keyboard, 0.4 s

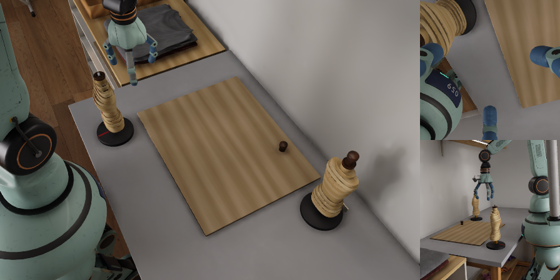R -186 663 743, 0 100 0, 93 0 -38, 95, tips 0 -60 147, 47 27 147, -46 26 147. Base. Camera 961, 2 80 60, 100 -2 0

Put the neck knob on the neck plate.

> d78 f33 s10 q16 x32 thumb 0 11 0 index -12 -7 0 middle 12 -7 0
